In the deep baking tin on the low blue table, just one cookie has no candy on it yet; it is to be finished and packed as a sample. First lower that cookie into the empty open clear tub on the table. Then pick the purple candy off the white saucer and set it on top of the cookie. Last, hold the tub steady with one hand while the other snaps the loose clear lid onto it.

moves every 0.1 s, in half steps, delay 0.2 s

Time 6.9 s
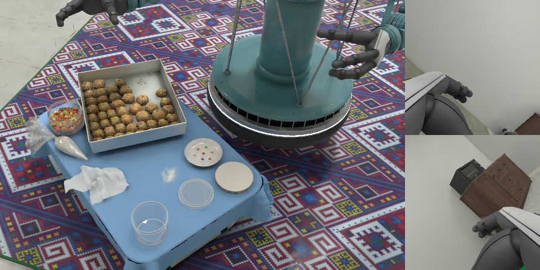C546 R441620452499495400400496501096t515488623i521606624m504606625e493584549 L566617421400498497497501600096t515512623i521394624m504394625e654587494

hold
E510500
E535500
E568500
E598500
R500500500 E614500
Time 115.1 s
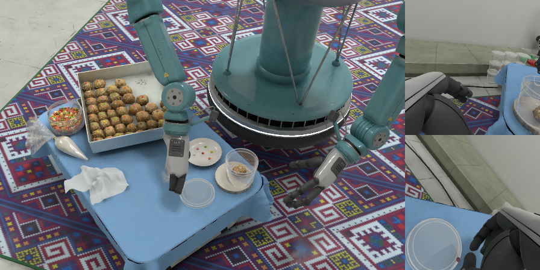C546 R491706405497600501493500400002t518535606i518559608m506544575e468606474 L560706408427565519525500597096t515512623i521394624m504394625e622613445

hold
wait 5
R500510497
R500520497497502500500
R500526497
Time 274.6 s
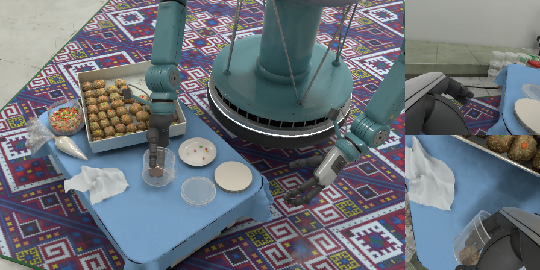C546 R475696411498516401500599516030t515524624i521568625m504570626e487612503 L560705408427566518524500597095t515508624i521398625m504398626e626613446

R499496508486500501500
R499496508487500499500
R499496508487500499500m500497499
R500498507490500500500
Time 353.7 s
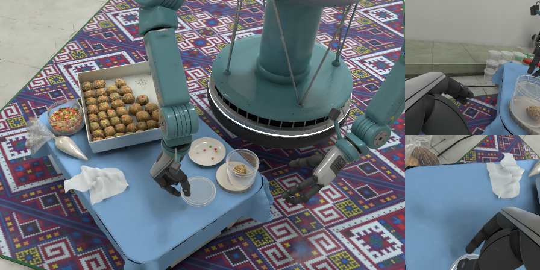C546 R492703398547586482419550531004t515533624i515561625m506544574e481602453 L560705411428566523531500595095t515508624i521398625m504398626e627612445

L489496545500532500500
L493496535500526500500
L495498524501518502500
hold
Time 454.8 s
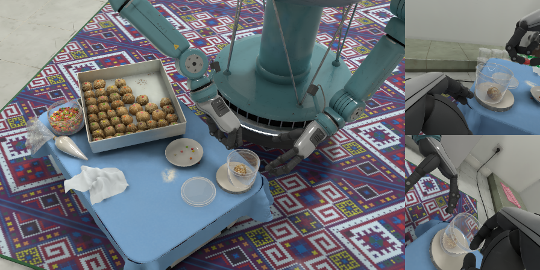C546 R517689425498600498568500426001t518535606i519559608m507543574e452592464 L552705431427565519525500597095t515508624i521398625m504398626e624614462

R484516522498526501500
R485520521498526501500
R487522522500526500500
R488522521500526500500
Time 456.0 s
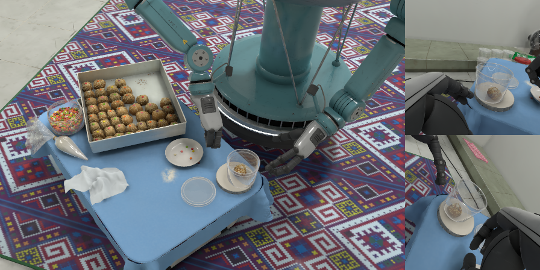C546 R510702436497600500520500402001t518535606i519559608m507543574e460604485 L552705431427565519525500597095t515508624i521398625m504398626e624614462

R498530504500512500500
R498530501498508501500
R500528500500506500500
R499524498500504500500
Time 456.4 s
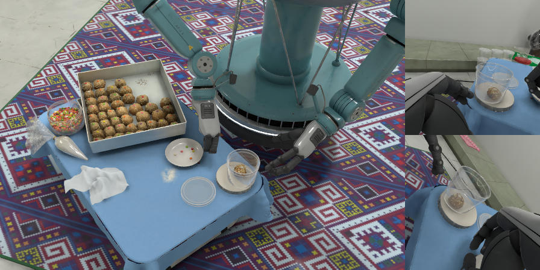C546 R509708438497600500510500400001t518535606i519559608m507543574e466607487 L552705431427565519525500597095t515508624i521398625m504398626e624614462

R500518500
R501514502500502500500
R502508499
R497504500
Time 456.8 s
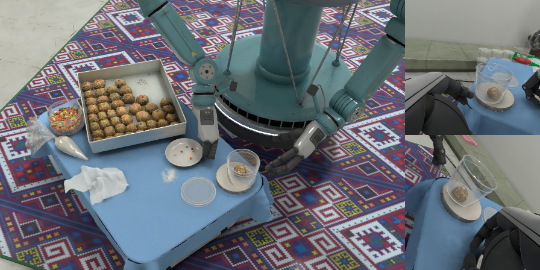C546 R509713437497600500507500400001t518535606i519559608m507543574e470609487 L552705431427565519525500597095t515508624i521398625m504398626e624614462

R494500499
R492500499
R490500497
R489500498
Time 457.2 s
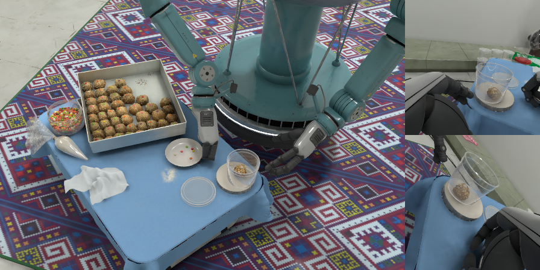C546 R509714437497600500507500400001t518535606i519559608m507543574e470609487 L552705431427565519525500597095t515508624i521398625m504398626e624614462

R490500500
R493500500
R494500499
R493500500
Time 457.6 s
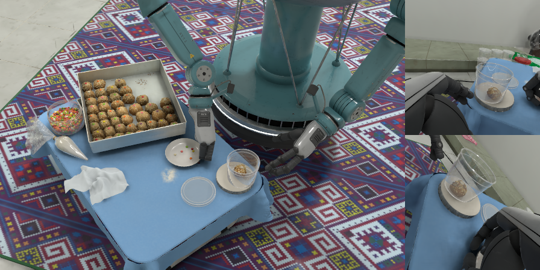C546 R507714437497600500507500400001t518535606i519559608m507543574e469608487 L552705431427565519525500597095t515508624i521398625m504398626e624614462

R492500499
R492500499e494496495
R492500499e495496494
R493500500e495498496
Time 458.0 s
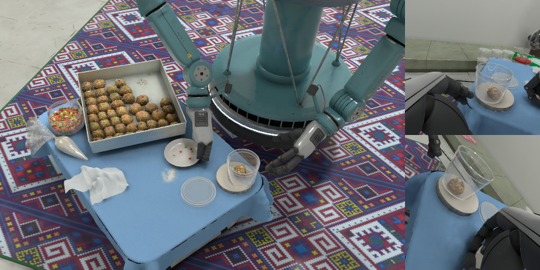C546 R505714437497600500507500400001t518535606i519559608m507543574e468608487 L552705431427565519525500597095t515508624i521398625m504398626e624614462

R493500500
R492500499
R490500500
R490500500
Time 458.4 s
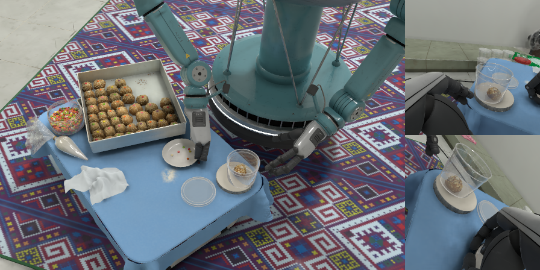C546 R503714437497600500507500400001t518535606i519559608m507543574e467607486 L552705431427565519525500597095t515508624i521398625m504398626e624614462

R492500499
R494500499
R493500500
hold
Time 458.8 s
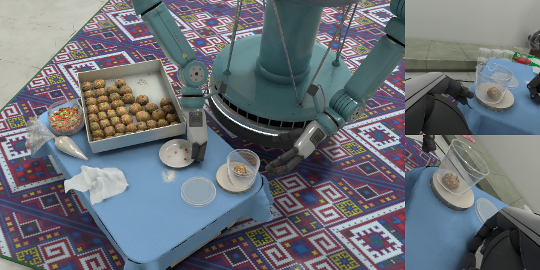C546 R502714437497600500507500400001t518535606i519559608m507543574e466607486 L552705431427565519525500597095t515508624i521398625m504398626e624614462

R497500500
hold
hold
hold
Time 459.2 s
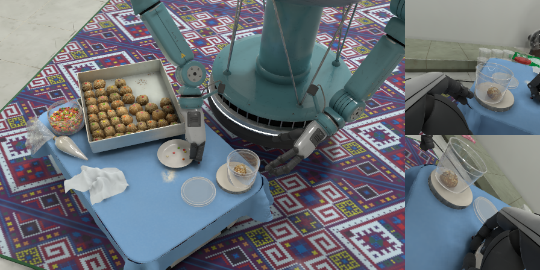C546 R501714437497600500507500400001t518535606i519559608m507543574e466607487 L552705431427565519525500597095t515508624i521398625m504398626e624614462

hold
hold
hold
hold
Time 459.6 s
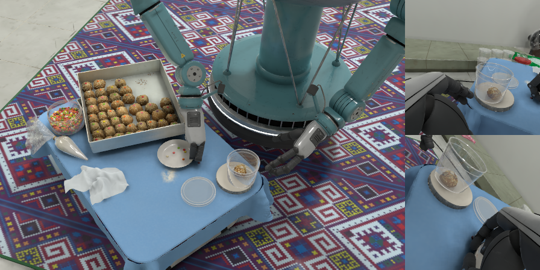C546 R501714437497600500507500400001t518535606i519559608m507543574e466607487 L552705431427565519525500597095t515508624i521398625m504398626e624614462

hold
R500498500500502500500
R502498499500506500500
R503496498500510500500
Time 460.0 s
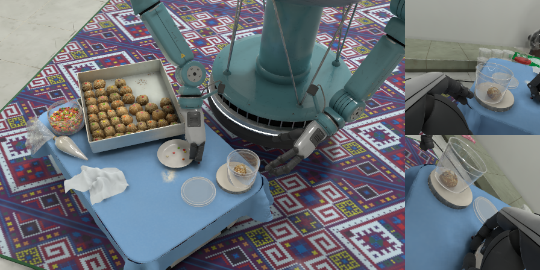C546 R501714437497600500507500400001t518535606i519559608m507543574e466607487 L552705431427565519525500597095t515508624i521398625m504398626e624614462

R506494495500514500500
R506492495500516500500
R507492492500520500500
R506494491500524500500
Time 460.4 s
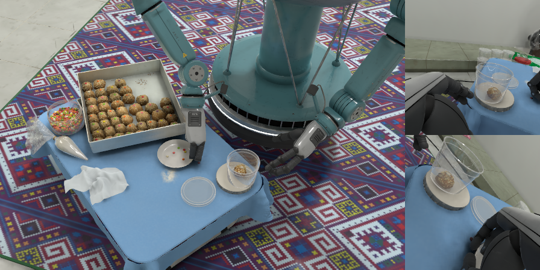C546 R501713436497600500498500400001t518535606i519559608m507543574e467607487 L552705431427565519525500597095t515508624i521398625m504398626e624614462

R503496488498526501500
R501498487498526501500
R499500486498524501500
R499502486498524501500
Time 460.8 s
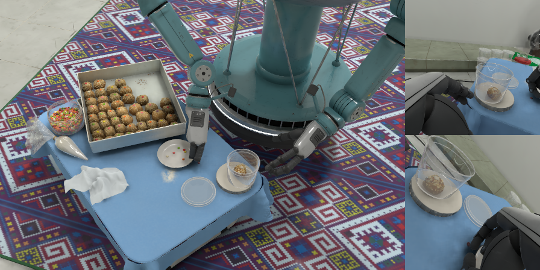C546 R502711434497600500481500402001t518535606i519559608m507543574e471609488 L552705431427565519525500597095t515508624i521398625m504398626e624614462

R498504484497522500500e521506487
R498504487499520498500
R496502488500516500500
R500502493500512500500
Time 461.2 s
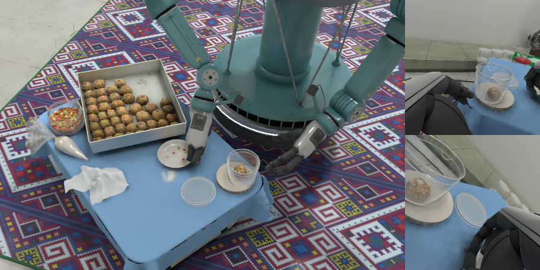C546 R502712431497600499465498406001t518535606i519559608m507543574e475610486 L552705431427565519525500597095t515508624i521398625m504398626e624614462

R499502496498508501500
hold
hold
hold
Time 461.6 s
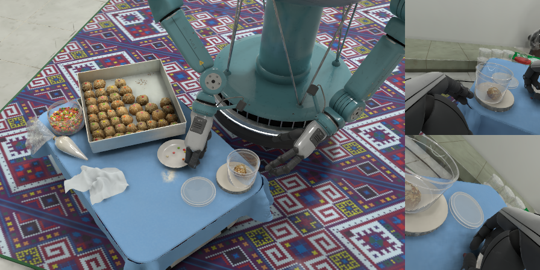C546 R502712429497600499457498410001t518535606i519559608m507543574e477611485 L552705431427565519525500597095t515508624i521398625m504398626e624614462

R500502497
R499506496
R499508496
R499508498503500500500
R500508500
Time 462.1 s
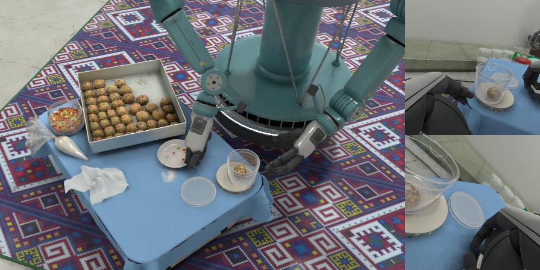C546 R501713429497600499457498410001t518535606i519559608m507543574e478611485 L552705431427565519525500597095t515508624i521398625m504398626e624614462

R500508500
R500506500
R500504500
R500504500
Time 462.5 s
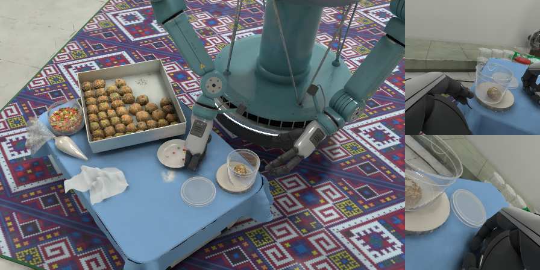C546 R502715429497600500457499410001t518535606i519559608m507543574e479612484 L552705431427565519525500597095t515508624i521398625m504398626e624614462

hold
R500502500
Ri499501500
hold
hold
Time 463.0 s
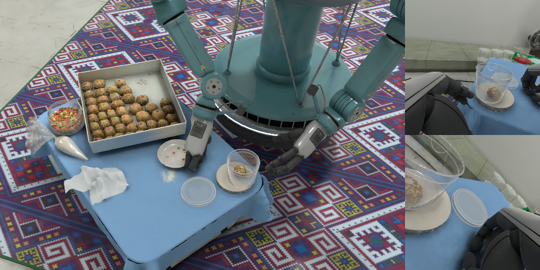C546 R502715429497600500457499410002t518535606i518559607m507543574e480612484 L552705431427565519525500597095t515508624i521398625m504398626e624614462

hold
Rt500502500i500499501
Rt500505501i501496501
R500502500
Rt500503500i501495500
Ri500495500
Rt500498499i499500500
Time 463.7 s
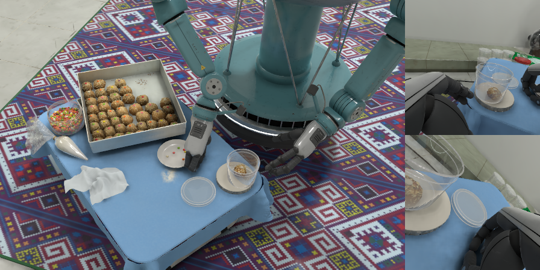C546 R501715428497600500457499410000t518539607i519556608m507543574e480612484 L552705431427565519525500597095t515508624i521398625m504398626e624614462

R500504503t500500499i500499499m500500499
Ri500500499m500500497
Rt500502500i500499500
Rm500500497
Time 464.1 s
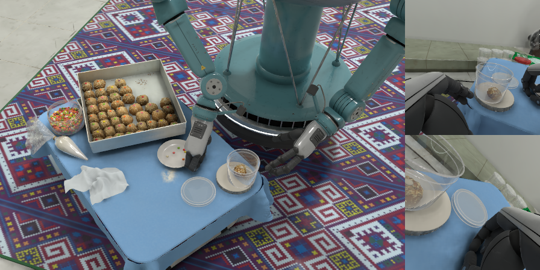C546 R501715429497600500457499410000t518538606i519555607m507543573e480612483 L552705431427565519525500597095t515508624i521398625m504398626e624614462

hold
hold
R500502503500500500500m500500499
hold
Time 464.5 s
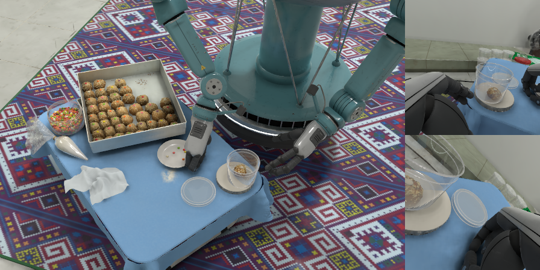C546 R502715429497600500457499410000t518539606i519555607m507543570e480612484 L552705431427565519525500597095t515508624i521398625m504398626e624614462

hold
hold
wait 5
R500500500
R500498500
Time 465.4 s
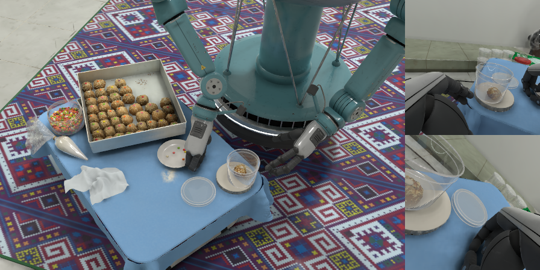C546 R502715429497600500457498410000t518539606i519555607m507543569e480612484 L552705431427565519525500597095t515508624i521398625m504398626e624614462

R498496501
R500492500
R500488500
R500488500
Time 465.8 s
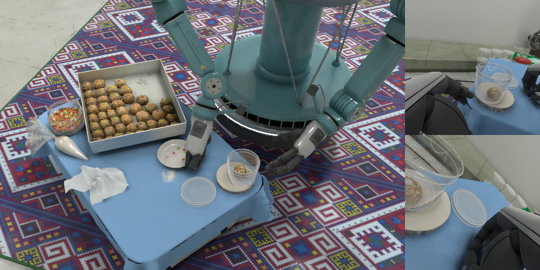C546 R501715429497600500457499410000t518539606i519555608m507543569e479612484 L552705431427565519525500597095t515508624i521398625m504398626e624614462

R500488500i500498499
R500488500
R500490500
R500494500
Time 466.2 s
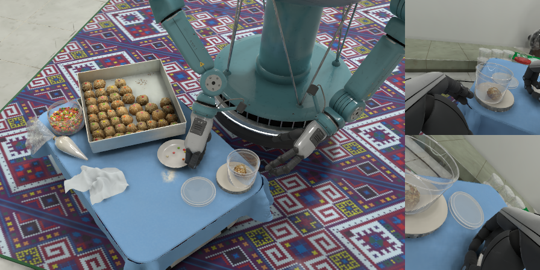C546 R501712429497600500457499410000t518539606i519555608m507543569e477611485 L552705431427565519525500597095t515508624i521398625m504398626e624614462

R500496500
hold
hold
hold
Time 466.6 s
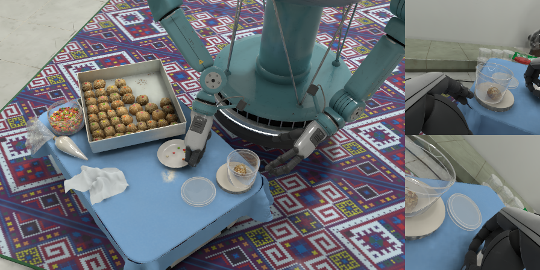C546 R502711429497600500457499410000t518539606i519555608m507543569e476611486 L552705431427565519525500597095t515508624i521398625m504398626e624614462

hold
R502500499
R505498496
R508498494
R511496495500498500500
R511496495
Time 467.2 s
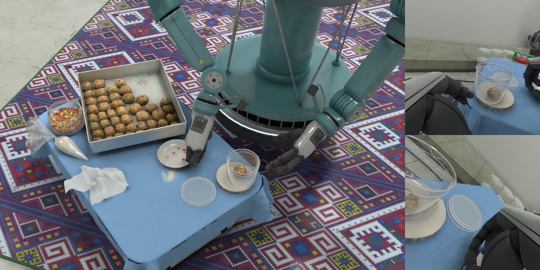C546 R502710428497600500457499410000t518539606i519555608m507543569e476611485 L552705431427565519525500597095t515508624i521398625m504398626e624614462

R512496493
R514498492
R516498491
R516498491499498498500
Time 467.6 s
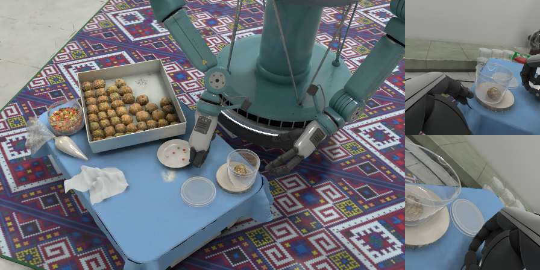C546 R505710427497600500458499409000t518539606i519555608m507543569e478611485 L552705431427565519525500597095t515508624i521398625m504398626e624614462

R516498491
R517500490
R517500490
R516502491
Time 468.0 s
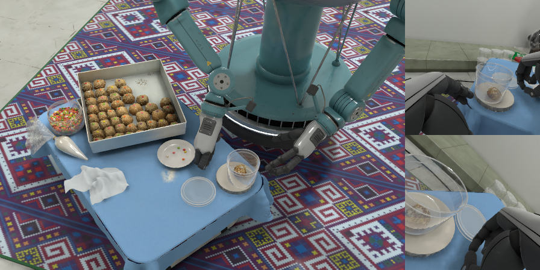C546 R508709425497600500459498409000t518539606i519555608m507543569e480612483 L552705431427565519525500597095t515508624i521398625m504398626e624614462

R516504491e514502485
R516504491
R511506492
R512506493
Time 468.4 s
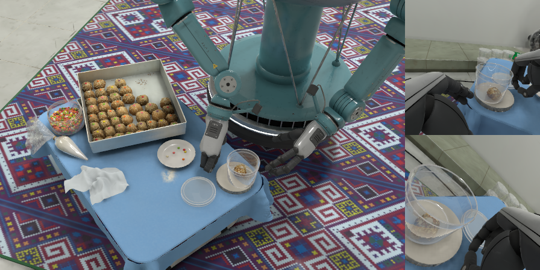C546 R512710423497600499459498409000t518539606i519555608m507543569e483612481 L552705431427565519525500597095t515508624i521398625m504398626e624614462

R511504495
R509504496
R506502495
R503502498
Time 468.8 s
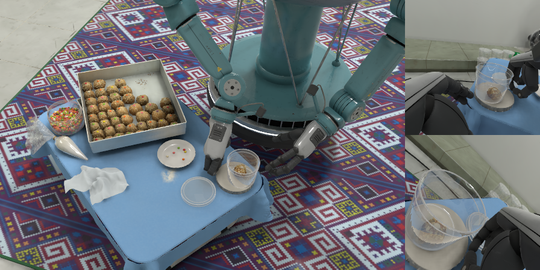C546 R514711422497600500459499409000t518539606i519555608m507543569e486613479 L552705431427565519525500597095t515508624i521398625m504398626e624614462

hold
hold
R500500500
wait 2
R502502499
hold
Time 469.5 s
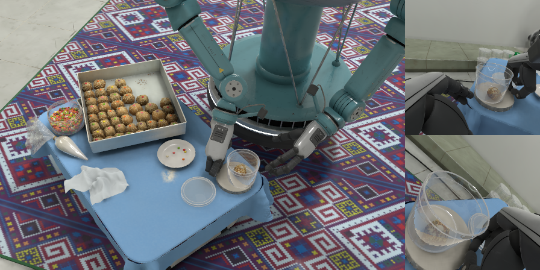C546 R514711421497600500459499409000t518539606i519555608m507543569e487613479 L552705431427565519525500597095t515508624i521398625m504398626e624614462

R503504498
hold
R502502499
hold
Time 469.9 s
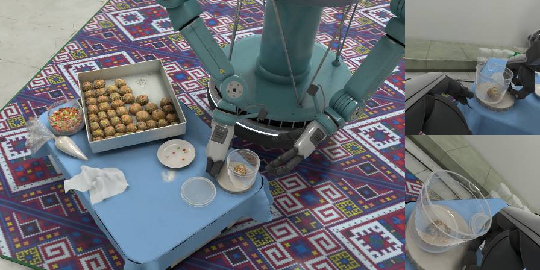C546 R515712421497600499459498409000t518539606i519555608m507543569e488613478 L552705431427565519525500597095t515508624i521398625m504398626e624614462

R500502500
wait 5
Rt500500499i500499500
Rt500499500i500501500
Rt500498500i500502500
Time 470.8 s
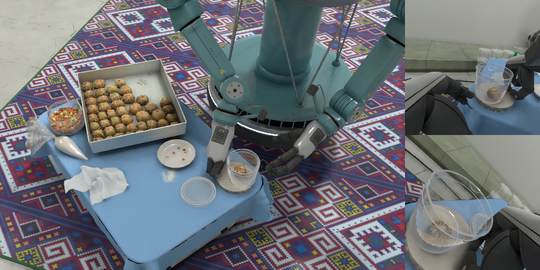C546 R515712421497600499459498409000t518539606i519554608m507543569e488613478 L552705431427565519525500597095t515508624i521398625m504398626e624614462

Rt500497500i500503500
Rt500496500i499504500
Ri499505500
hold
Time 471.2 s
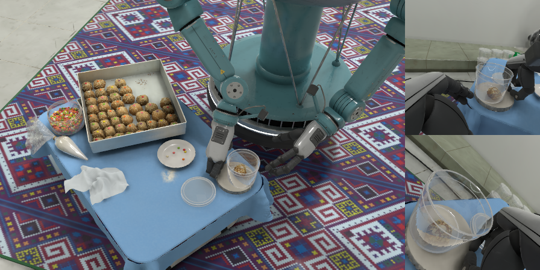C546 R515712421497600499459498409000t518536606i519556607m507543569e488613478 L552705431427565519525500597095t515508624i521398625m504398626e624614462

hold
hold
Ri500500501
hold
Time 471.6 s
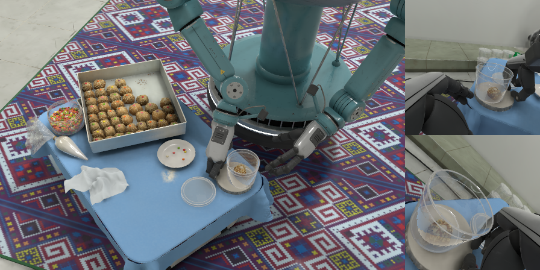C546 R515712421497600499459498409003t518534606i518560608m507543569e488613478 L552705431427565519525500597095t515508624i521398625m504398626e624614462

Ri500499500
Ri500499500
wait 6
R500498500
R500496500
R498496501i500501500m500500502
R497498502
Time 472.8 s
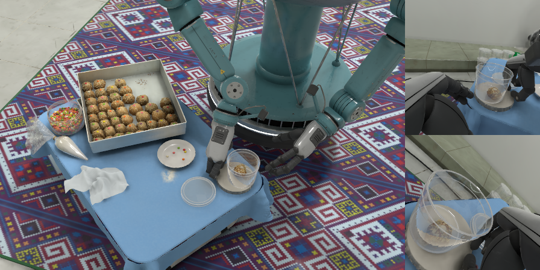C546 R515712421497600499459498409003t518534606i518559608m507543569e488613479 L552705431427565519525500597095t515508624i521398625m504398626e624614462

R495498504
R492496506m500500502
R490496507500502503500m500500502
R489496508
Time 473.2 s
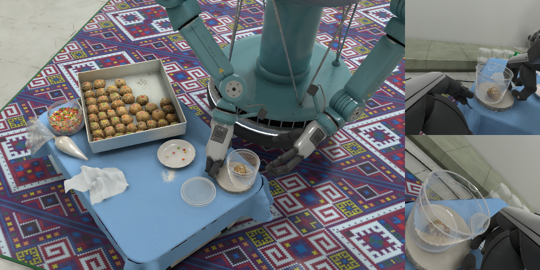C546 R514711421497600499459498409003t518534606i518560608m507543571e486613480 L552705431427565519525500597095t515508624i521398625m504398626e624614462

R489498508m499500502
R486502508
R488504507
R488504507
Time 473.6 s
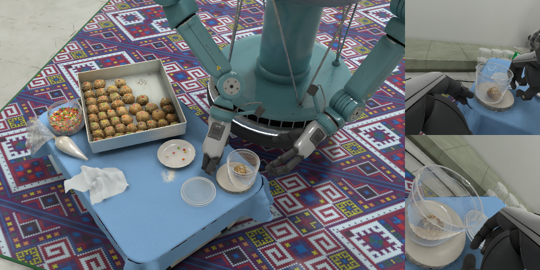C546 R512711423496600499458498409003t518534606i518560608m506543573e484612481 L552705431427565519525500597095t515508624i521398625m504398626e624614462

R489502505
hold
R498500501
hold
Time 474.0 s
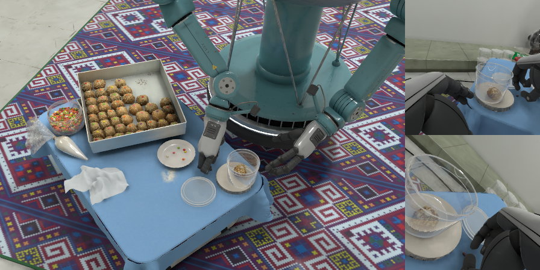C546 R509711424496600499458498409003t518534606i518560608m506543574e483612482 L552705431427565519525500597095t515508624i521398625m504398626e624614462

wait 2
R504502502500510500500
R507506502500518497500
R510508503500520497500
R506508505500518500500
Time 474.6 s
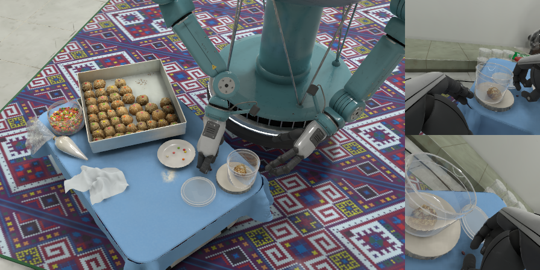C546 R510712425497600499454498411003t518534606i518560608m506543574e485613482 L552705431427565519525500597095t515508624i521398625m504398626e624614462

R505506504500514500500
R501506502
R500504500
R500502500
